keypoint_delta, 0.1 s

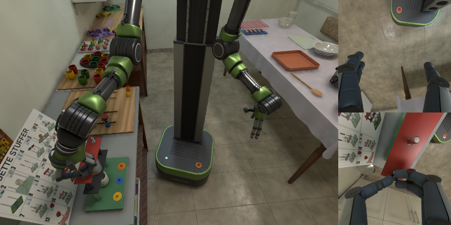R -303 578 294, -1 100 0, 83 1 55, 1, tips 0 -11 130, 12 8 131, -12 7 131. L 455 785 679, 0 100 0, 25 0 97, 126, tips 0 75 145, 12 -74 147, -12 -74 147. Base. Camera 809, -1 70 71, 100 2 0

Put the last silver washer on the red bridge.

R501507500503501503496501498t500501499i500500499m500499499 L500500500500500500500500500
